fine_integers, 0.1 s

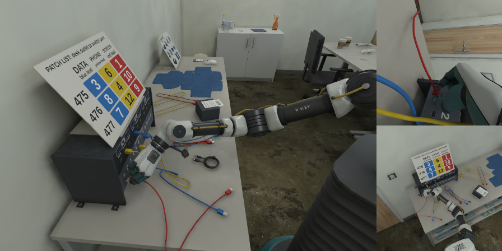R 594 -591 87, 58 -42 -70, 66 75 9, 2, tips 15 35 124, 17 59 125, 7 45 62, -10 43 56, -22 42 51. Base. Camera 745 -70 683, -50 -64 -58, -79 61 0
59375,-59099,8671,8747,21864,-2461,216,1497,3492,12381,1654,5914,12494,679,4503,6210,-1021,4294,5606,-2187,4153,5093,0,0,0

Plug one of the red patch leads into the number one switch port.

59704,-59211,8579,8752,21878,-2458,26,1617,4435,12110,1773,4995,12195,676,4510,6212,-1034,4320,5597,-2145,4153,5084,-3,2,-1
